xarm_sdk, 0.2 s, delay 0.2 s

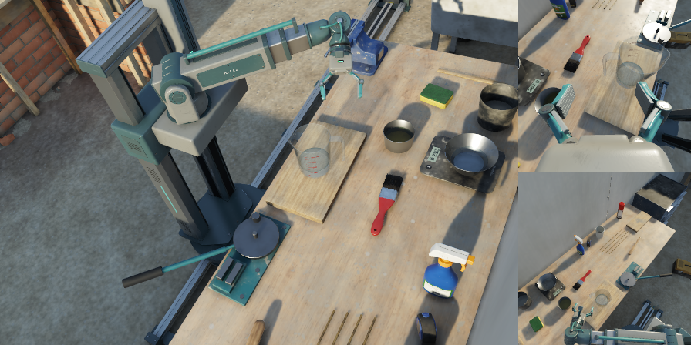R 559 150 1096, 32 -75 -58, -90 -43 4, 96. Camera 1028 -808 2161, -42 45 -78, 86 48 -18
arm.set_servo_cartesian([558.6, 150.5, 1096.4, 175.7, -54.7, -61.3])
arm.set_gripper_position(850)

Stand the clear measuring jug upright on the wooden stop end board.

arm.set_servo_cartesian([557.1, 153.6, 1105.5, 175.6, -54.9, -61.4])
